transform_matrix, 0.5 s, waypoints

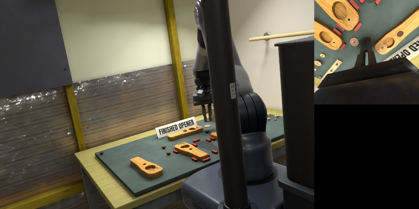R 496 -207 78, 0 0 -100, 52 86 0, 11. Base. Camera -515 540 437, 88 -44 -20, -47 -87 -15
matrix: -0.856 0.517 0.003 0.496 0.517 0.856 0.000 -0.207 -0.003 0.001 -1.000 0.078; gripper: 0.011
base: 0.000 0.000 0.000

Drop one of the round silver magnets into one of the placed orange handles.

matrix: -0.857 0.515 0.001 0.379 0.515 0.857 0.001 -0.048 0.000 0.001 -1.000 0.090; gripper: 0.008
